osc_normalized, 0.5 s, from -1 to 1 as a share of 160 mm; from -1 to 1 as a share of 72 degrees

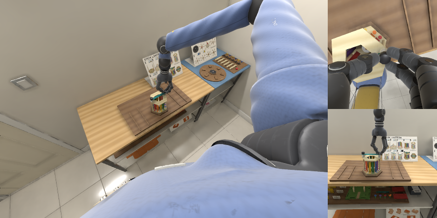R 732 -255 209, 0 0 -100, -12 -99 0, 10, tips 0 -16 176, 15 17 177, -15 17 178. Base. Head -20 55. Camera 126 -31 887, 53 -19 -82, -34 -94 0

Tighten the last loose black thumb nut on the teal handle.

[0.000, 0.000, 0.000, 0.000, 0.000, 0.000, 0.78, 0.000, -0.110, 0.038, 0.000, 0.074, 0.021, 0.000, 0.098, 0.029, 0.000, 0.000, 0.000, 0.000, 0.000]
